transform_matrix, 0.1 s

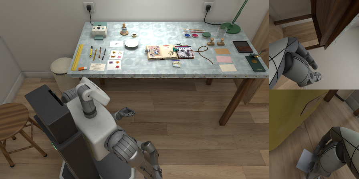R 347 -57 2, 0 1 -100, -5 100 1, 9, tips 17 34 121, 18 70 122, 7 48 69, -11 46 62. L 358 4 503, 18 -89 42, -98 -15 10, 2, tips 16 -37 134, 17 -64 136, 7 -47 80, -11 -44 71. Camera -190 -584 1666, 46 48 -75, 71 -70 0
right matrix: -0.999 -0.051 0.002 0.347 -0.051 0.999 0.008 -0.057 -0.002 0.008 -1.000 0.002; gripper: 0.009; thumb: 0.017 0.034 0.121; index: 0.018 0.070 0.122; middle: 0.007 0.048 0.069; ring: -0.011 0.046 0.062
left matrix: 0.023 -0.983 0.181 0.358 0.435 -0.153 -0.887 0.004 0.900 0.099 0.424 0.503; gripper: 0.002; thumb: 0.016 -0.037 0.134; index: 0.017 -0.064 0.136; middle: 0.007 -0.047 0.080; ring: -0.011 -0.044 0.071

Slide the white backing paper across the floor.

right matrix: -0.997 -0.073 0.000 0.346 -0.073 0.997 0.021 -0.062 -0.002 0.021 -1.000 0.005; gripper: 0.013; thumb: 0.016 0.027 0.122; index: 0.017 0.075 0.123; middle: 0.007 0.047 0.074; ring: -0.011 0.045 0.066
left matrix: 0.023 -0.983 0.181 0.358 0.435 -0.154 -0.887 0.004 0.900 0.099 0.424 0.503; thumb: 0.016 -0.037 0.135
